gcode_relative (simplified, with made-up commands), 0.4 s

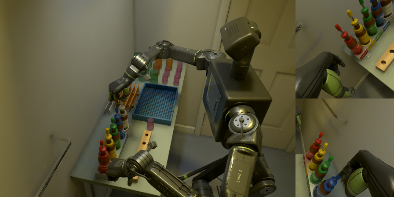R 515 -78 252, 13 17 -98, 85 49 20, 0, tips 21 44 81, 18 48 125, 6 44 75, -10 40 66, -23 39 59. L 482 256 163, -1 0 -100, -83 56 1, 41, tips 15 -8 125, 15 -85 125, 6 -43 75, -10 -41 66, -21 -39 59. Base. Camera 410 800 1021, -3 -77 -64, -100 2 2

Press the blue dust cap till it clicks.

T1 G91 G1 X0.9 Y-1.0 Z-2.7
T2 G91 G1 X-0.5 Y-0.3 Z0.4 A0.0 B0.0 C0.0 S41.4
